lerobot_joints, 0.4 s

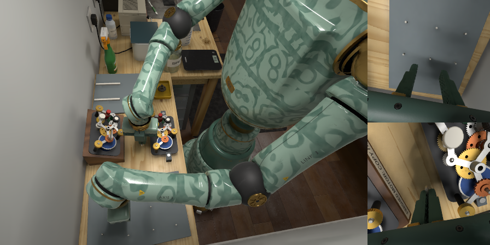R joints 57 -5 -90 51 84 -84 8, 440 38 50, 0 1 -100, -98 21 0, 3. L joints 37 16 -23 66 64 -116 48, 516 260 98, 0 0 -100, 8 100 0, 40. Torso joints 462. Base. Camera 449 394 731, -22 -50 -84, -97 23 12
{"right_j1.pos": 57.2, "right_j2.pos": -4.9, "right_j3.pos": -89.6, "right_j4.pos": 51.2, "right_j5.pos": 83.7, "right_j6.pos": -84.3, "right_j7.pos": 7.9, "right_grip.pos": 2, "left_j1.pos": 37.4, "left_j2.pos": 15.8, "left_j3.pos": -23.2, "left_j4.pos": 66.2, "left_j5.pos": 64.0, "left_j6.pos": -116.0, "left_j7.pos": 48.1, "left_grip.pos": 37, "t1.pos": 462.1, "forward.pos": 0.0, "left.pos": 0.0, "turn_left.pos": 0.0}

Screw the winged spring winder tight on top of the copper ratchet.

{"right_j1.pos": 60.9, "right_j2.pos": -0.9, "right_j3.pos": -92.7, "right_j4.pos": 63.5, "right_j5.pos": 87.7, "right_j6.pos": -88.5, "right_j7.pos": -36.7, "right_grip.pos": 0, "left_j1.pos": 37.3, "left_j2.pos": 15.8, "left_j3.pos": -23.2, "left_j4.pos": 66.3, "left_j5.pos": 64.0, "left_j6.pos": -116.0, "left_j7.pos": 48.1, "left_grip.pos": 37, "t1.pos": 462.2, "forward.pos": 0.0, "left.pos": 0.0, "turn_left.pos": 0.0}
